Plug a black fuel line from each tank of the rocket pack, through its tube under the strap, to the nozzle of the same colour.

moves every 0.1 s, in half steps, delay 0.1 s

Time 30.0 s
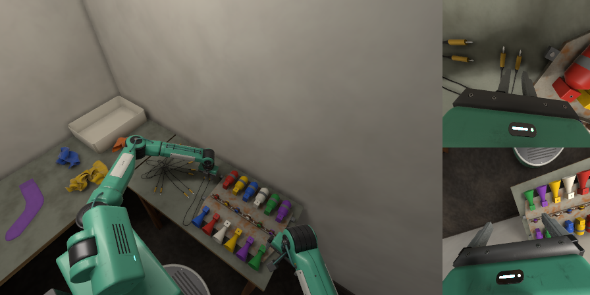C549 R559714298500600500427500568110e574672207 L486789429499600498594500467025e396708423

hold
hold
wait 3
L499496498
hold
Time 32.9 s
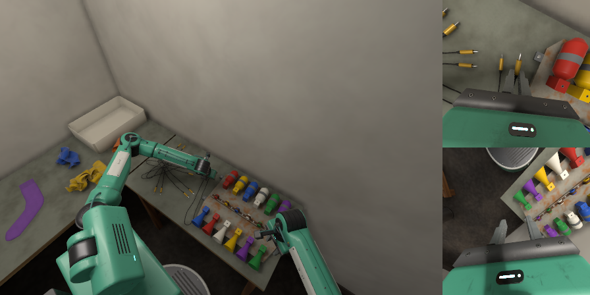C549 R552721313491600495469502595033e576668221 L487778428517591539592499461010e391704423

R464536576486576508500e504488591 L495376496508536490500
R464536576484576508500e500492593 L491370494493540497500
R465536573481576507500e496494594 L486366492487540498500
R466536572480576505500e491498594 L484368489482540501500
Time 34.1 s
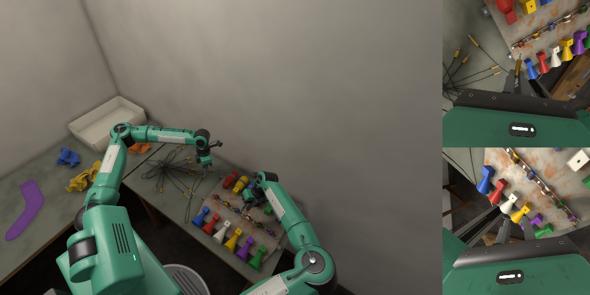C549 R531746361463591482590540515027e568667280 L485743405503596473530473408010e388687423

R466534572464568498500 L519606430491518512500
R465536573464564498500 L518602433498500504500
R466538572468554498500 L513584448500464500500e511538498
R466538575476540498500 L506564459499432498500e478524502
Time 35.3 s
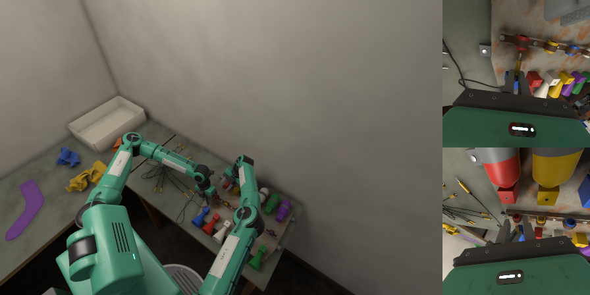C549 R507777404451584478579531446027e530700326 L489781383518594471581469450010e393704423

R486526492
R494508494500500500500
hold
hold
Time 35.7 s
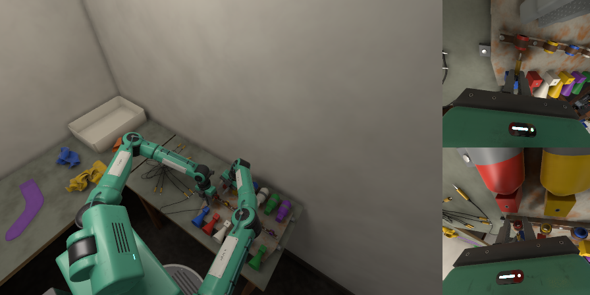C549 R504782403451585478578531446027e528705326 L489781383518594471581469450010e393704423

hold
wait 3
R499496491 L501498497
R499494491 L502498496
hold
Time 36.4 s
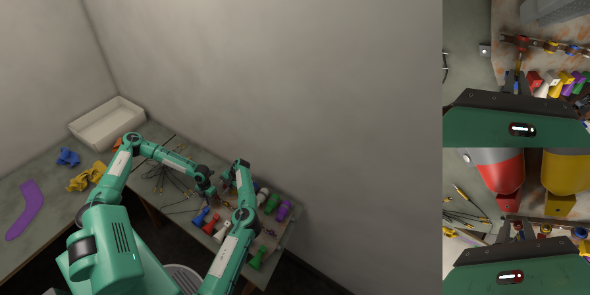C549 R504782403451585478579531446027e529705326 L489781383518594471581469450010e393704423

hold
R500500496
R495508491 L501508497505498497500
R488514488502500499500 L503516498509498495500
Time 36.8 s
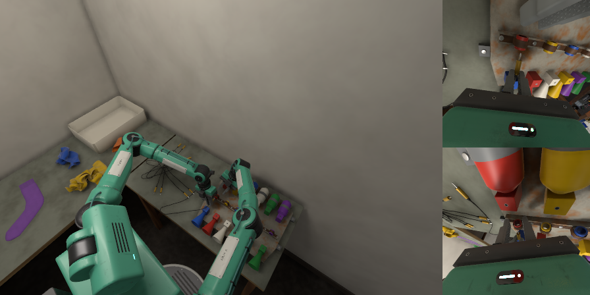C549 R504782403451585478579531446027e529704326 L489781383518594471581469450010e393704423

R485518486 L508516502510498494500
R487516487 L511512510512498493500
R491510489 L514510515514500492500
L515506517512500493500
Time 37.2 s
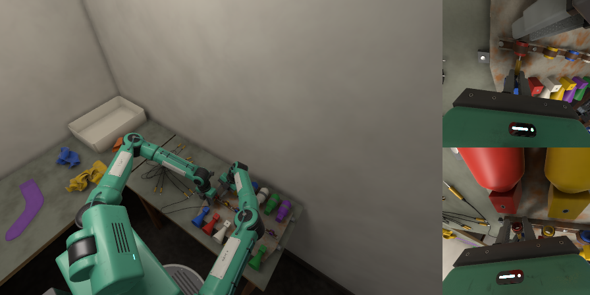C549 R502786401452585479579531447027e531705325 L491784385523595479580469448010e394705423

L513502518
L513500518503500498500
L513498518
L513498513
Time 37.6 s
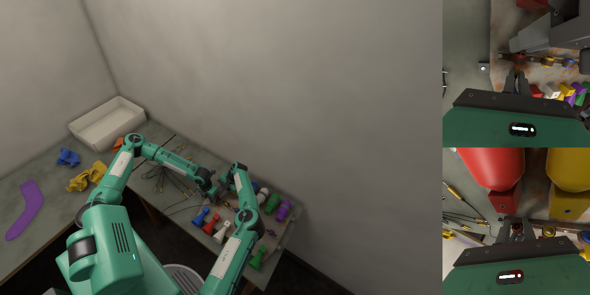C549 R501786401452585478579531447027e531705325 L494785389526595483579469447010e395705423

L507498508
hold
hold
R500498496501500497473
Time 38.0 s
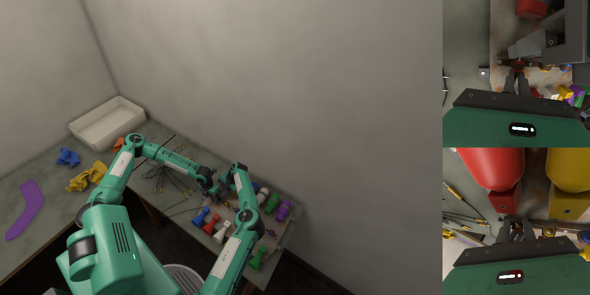C549 R501786401452585478579531447027e531705325 L495785391526595483579469447010e395705423

hold
R501498497500500500500
hold
L501498497
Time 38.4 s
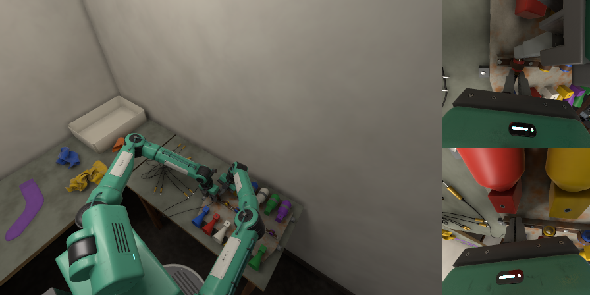C549 R501786401452585478579531447002e531705325 L495785391526595483579469447010e395705423

hold
hold
L501496497500500500516
hold
L499498498
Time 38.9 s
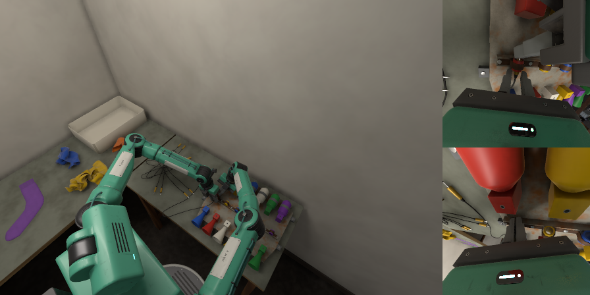C549 R501786401452585478579531447002e531705325 L495785391526595483579469447026e396706423

hold
L495484499510496494500
L487458501527490483500
R503496501503502498500 L479436503543484471500
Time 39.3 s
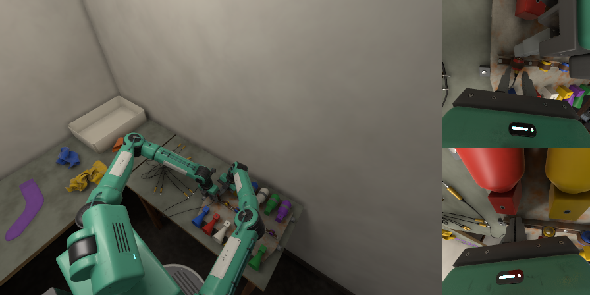C549 R501786401452585478579531447002e531705325 L495783391529595489579469447026e394705423

R508498509509504495500 L475430506553480463500
R515500517518506487500 L490440518560478459500
R517504520529512478500 L517464539561476458500
R520504521537516473500 L539496544549480466500
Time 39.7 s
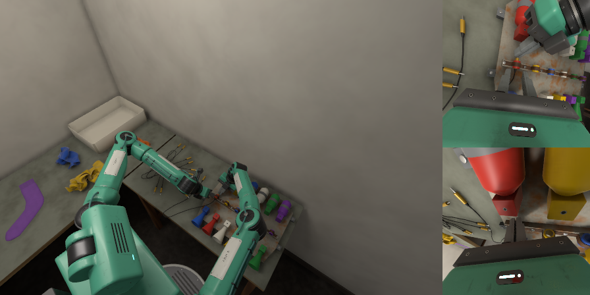C549 R503786404458590488579530447002e533703324 L491770395551581530579470446026e386702423

R519502519540516473500 L548532537526490482500e542542496
R515496517533512478500 L545552524e540530497
R514488515522508487500 L535552516
R510486513512504493500 L523536507
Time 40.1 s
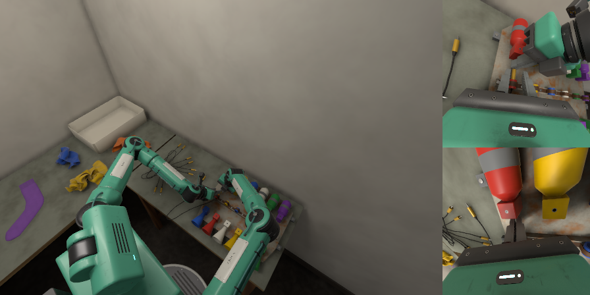C549 R507787408473595515579531446002e540691319 L500777402557568546579470446026e393710423

L510516501
hold
hold
hold
hold
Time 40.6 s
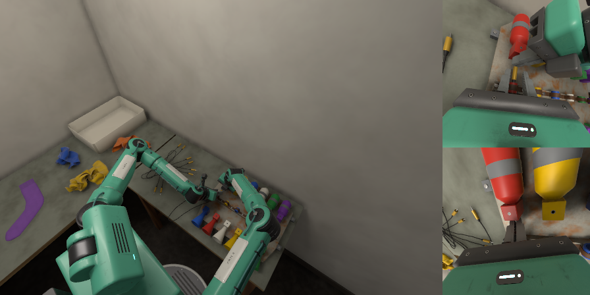C549 R508785410475595518579531446002e540688319 L502781403557568546579470446026e396713422

hold
hold
R499498498
hold
hold
R501498497
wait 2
L503504501
L504512502497500499500
L507516503
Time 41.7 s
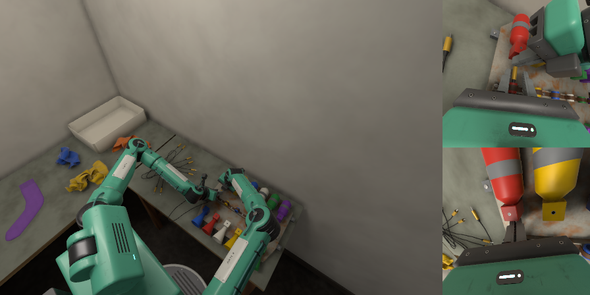C549 R508785410475595518579531446002e540688319 L503781403557568546579470446026e396713422

L505512501
L503506501
hold
hold
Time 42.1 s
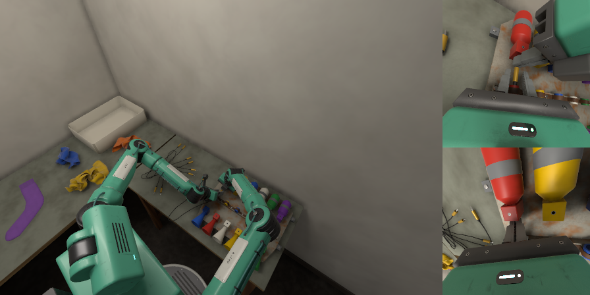C549 R508786410475595518579531446002e540688319 L504784404558568545579469447026e396715422

L500498496500500500474
hold
hold
hold
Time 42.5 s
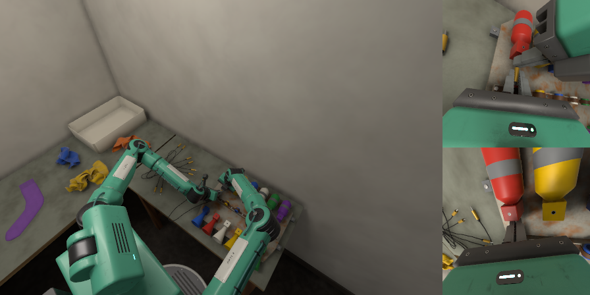C549 R508786410475595518579531446002e540688319 L503784404558568545579469447010e396715422

hold
hold
R501498497500500500520
hold
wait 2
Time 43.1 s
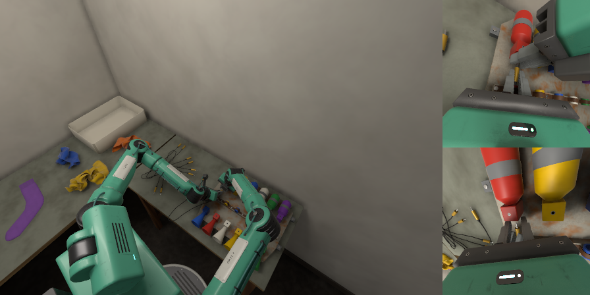C549 R508786410475595518579531446022e540688319 L504784404558568545579469447010e396715422

R503480493498498501500
R512448486497498502500
R525420471490496506500 L504494502502500499500
R534412456480492514500 L508486509505500497500
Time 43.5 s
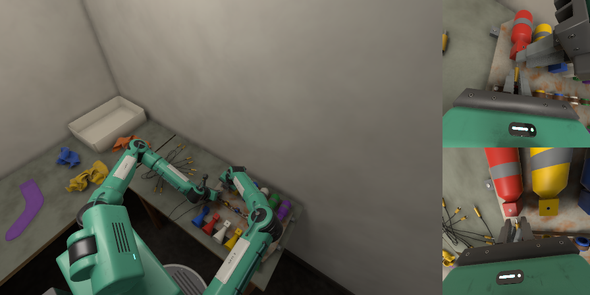C549 R510779408474595516579530446022e542686318 L504784404558568545579469447010e396715422

R544418445475490520500 L510478513512500493500
R552426438473488521500 L508470509521500488500
R557432433472488519500e523494477 L504466502505488478500
R558434430474488518500e520492479 L502466503473466467500
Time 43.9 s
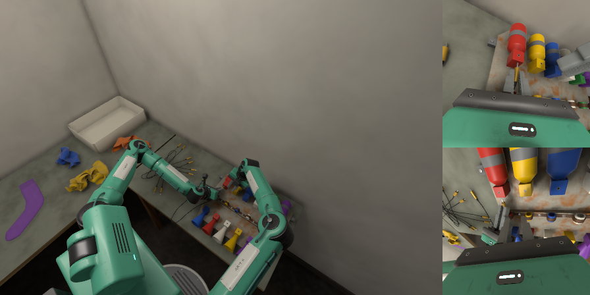C549 R519763397461592497579531447022e549681311 L505780407562560551577469444010e396715422

R558434430477490516500 L500468504446450458500
R559436432482492513500 L500474504436442452500e479538492
R554442439486496508500 L501478506433438451500e482538490
R545454452493498504500 L503478505432436453500e488540488
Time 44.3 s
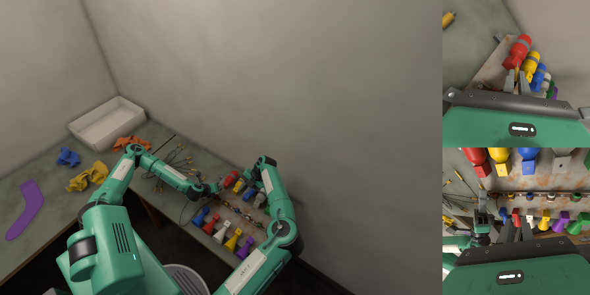C549 R532749384453586481579531447022e554677304 L506774408561560552573432493010e391722421

R528472469 L503478505432436453500e492542486
R511488484 L504480507433434451500
L507480508434432453500
L509482506434432453500
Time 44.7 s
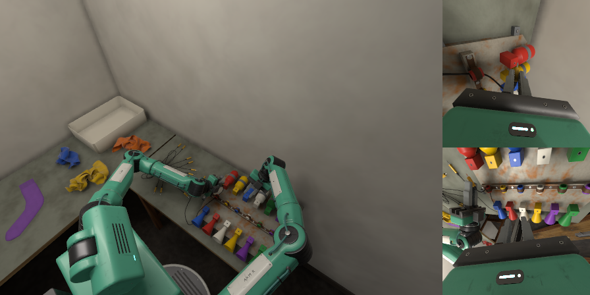C549 R537744378452585479579531447022e558674299 L507770410558564550534425557010e389730418

L510484508435432455500
L511486510437430454500e513544478
L513490511437428454500
L514498512438428456500
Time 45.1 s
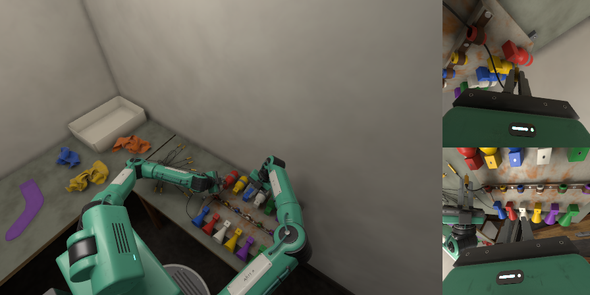C549 R537744378452585479579531446022e558674299 L509767412556568548474460588010e390741413

L514508512448438464500
L513516513465458477500
L508516509483478487500
L504508502494492494500
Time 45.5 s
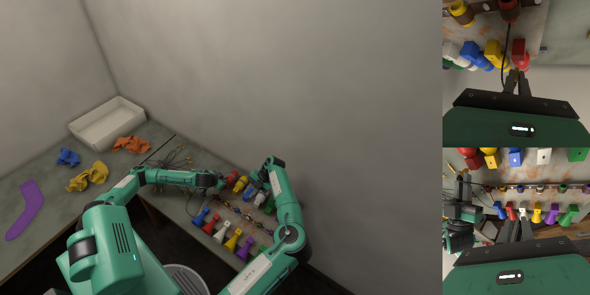C549 R537745378452585479579531446022e558674299 L512770415553571546436498577010e394751408

hold
hold
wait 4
L497500499
L497502499
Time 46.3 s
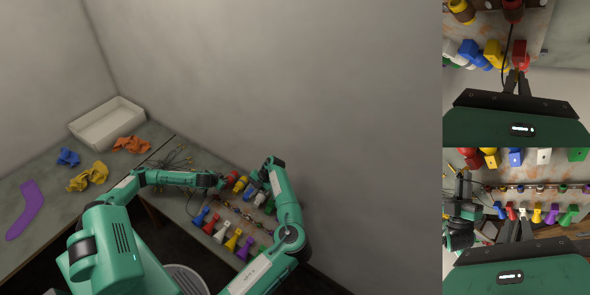C549 R537744378452585479579531446022e558674299 L512771416553571546435500576010e394752407

L497504499
L499506498
L499510498
L499512498
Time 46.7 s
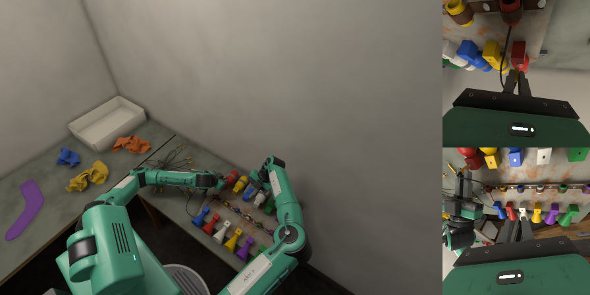C549 R537744378452585479579531446022e558674299 L512772416553571546435500576010e393752406

L499514498
L499518498
L499526498498500501500
L499528498
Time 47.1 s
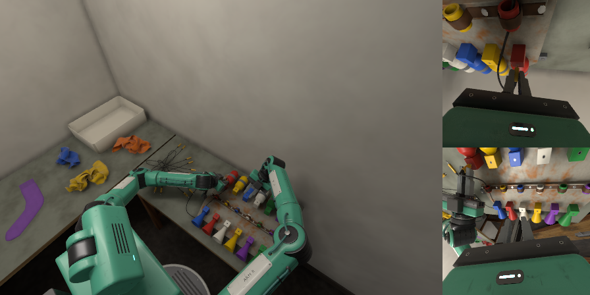C549 R537744378452585479579531447022e558674299 L512774416554571546435500576010e393754406

L499528498
hold
hold
L499514498e505496504
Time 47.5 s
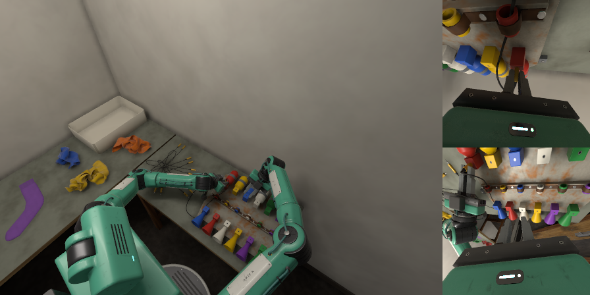C549 R537744378452585479579531447022e558674299 L512776416555570546435500576010e392754405

L499508498
L499502498
L499496498
L499494498
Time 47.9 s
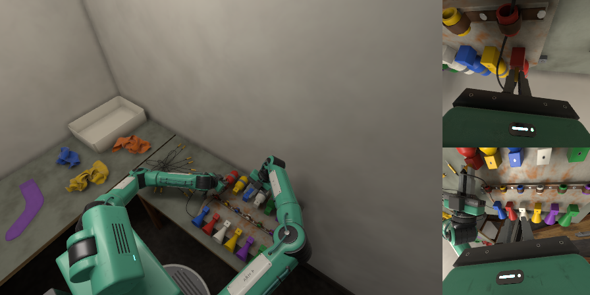C549 R537745378452585479579531446022e558674299 L512776416554571546435500576010e392754406

hold
hold
L499494498502500499514
hold
hold
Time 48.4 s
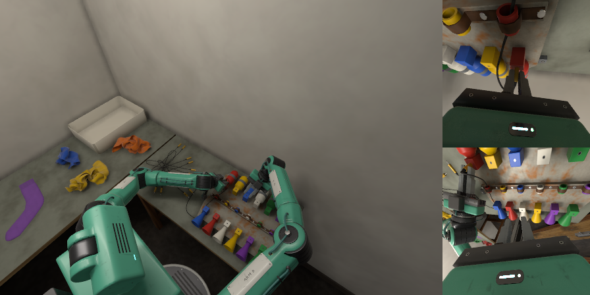C549 R537744378452585479579531446022e558674299 L512776416553571545435500576010e393753406

hold
L490486492
L474464481
L466446478508510509522
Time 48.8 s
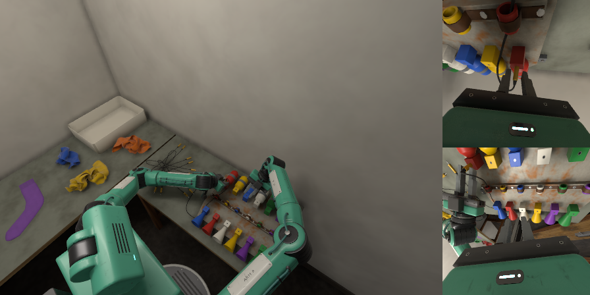C549 R537745378452585479579531446022e558674299 L511774416554571546435500576024e392753406

L466444486525528522500
L472448496540542535500
L478454502544550541500
L477460509546554545500
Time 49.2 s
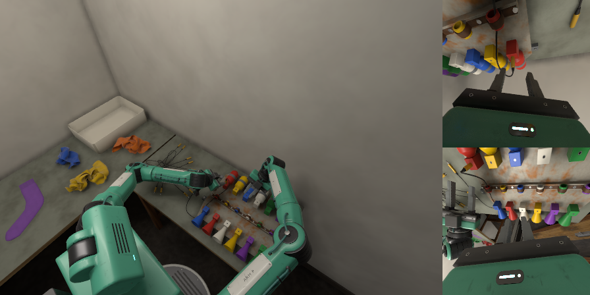C549 R537744378452585479579531446022e558674299 L504764413552571548451479585046e389745411

L473468517545554548500e486430532
L467480522545554548500e481434526
L464494526542554547500e472444519
L464510526541554548500
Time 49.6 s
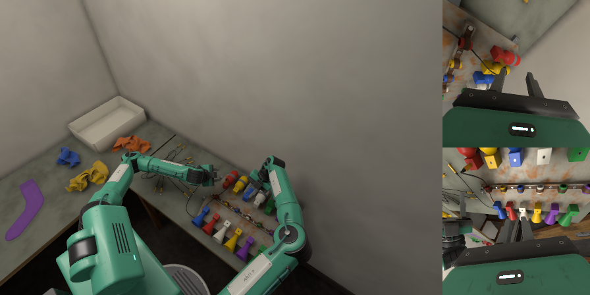C549 R537745378452585479579531447022e558674299 L499757417547572552499442581046e386730418

L466516525542554550500
L468522524542554550500
L470524523540554551500
L469526521538554552500
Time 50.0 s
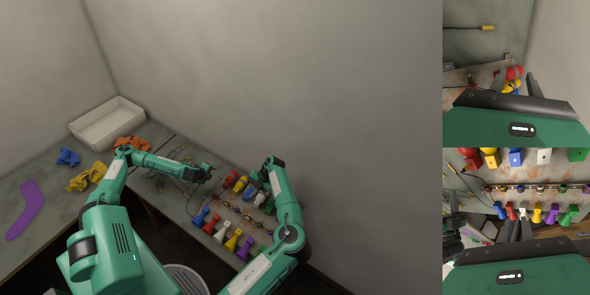C549 R537744378452585479579531446022e558674299 L491761422543572555550431552046e380722420

L470526520539556553500
L470528520537554553500
L474530518537554553500e496472505
L475532517535554554500
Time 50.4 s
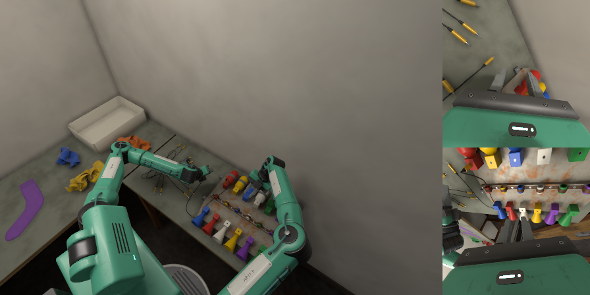C549 R537744378452585479579531446022e558674299 L485767427538572558586450506046e376716421

L475534517534554556500
L477544516530548550500
L477560516522534536500
L482566513512520521500
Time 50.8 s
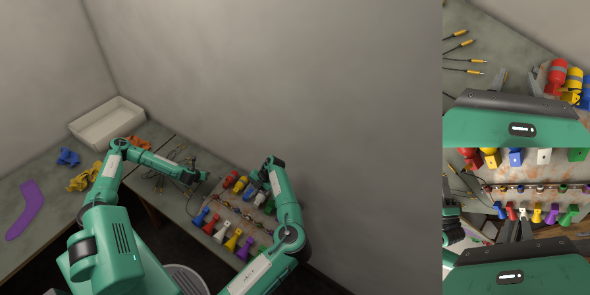C549 R537744378452585479579531446022e558674299 L480775432533571562592489463046e375712421

L490560506505508509500
L497540499
L499516498500500500500
hold
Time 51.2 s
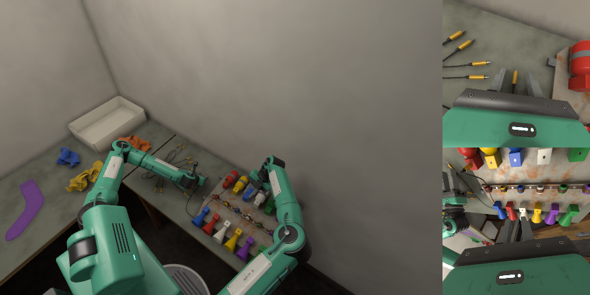C549 R537745379452585479579531446022e558674299 L477787434532571563589500455046e375716421

hold
hold
hold
L501506497500502500479
L501516497
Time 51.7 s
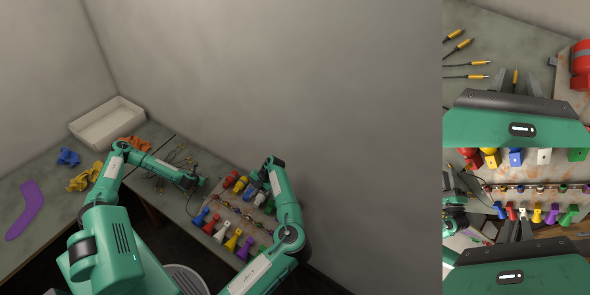C549 R537744378452585479579531446022e558674299 L477788434532571563589500455046e375716421

L500522496501502502500
L500520496
hold
L501502497
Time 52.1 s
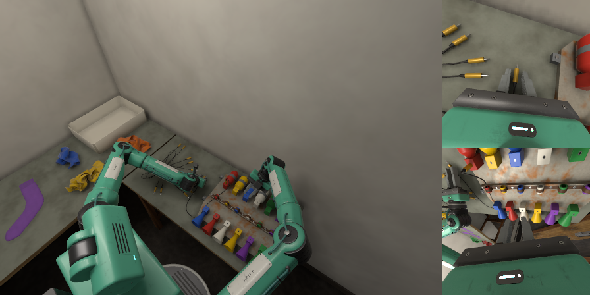C549 R537745378452585479579531446022e558674299 L477792434533571563588501453025e376718420

L501500497500502500475
hold
L499500498500500500500
hold
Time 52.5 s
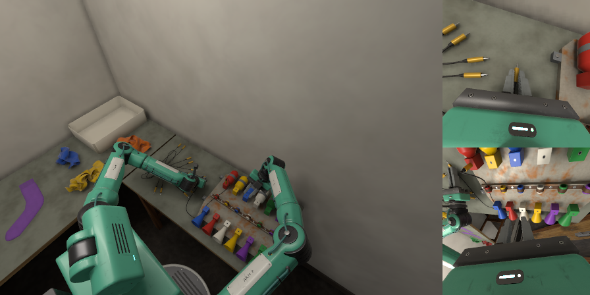C549 R537744378452585479579531446022e558674299 L477792433533571562588501453010e376718420

hold
hold
L501466495499498498500
L502434487496494493500e498472504
L503416475483472473500
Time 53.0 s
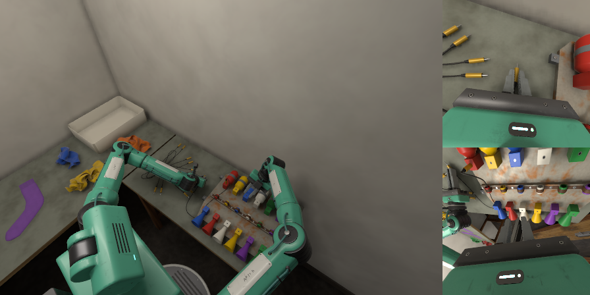C549 R537745379452585479579531446022e558674299 L477788433533571562589499454010e375717420

L502416461473448451500
L504426449467436441500
L507432442464434437500
L508436437463432438500
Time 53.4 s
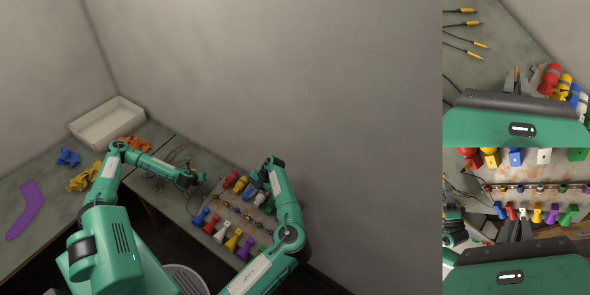C549 R537744378452585479579531446022e558674299 L478772425535571561592461492010e372716420

L511438433461432439500e523522500
L511442430461434439500
L514446426460434438500
L519452423459434440500
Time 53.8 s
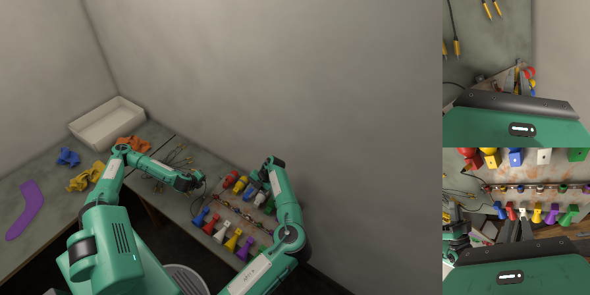C549 R537745378452585479579531446022e558674299 L480759411538571559557432546010e376721420

L524460420459432440500
L532472418458432441500
L535484416458434441500
L539492413458432441500e595582457
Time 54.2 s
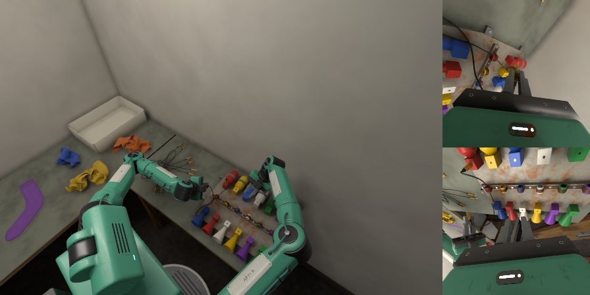C549 R537744378452585479579531446022e558674299 L486752394541572557495440580010e389733417

L542502414458432441500
L542514414456432443500
L537528419458438446500e565584426
L528554427469454460500e535566439
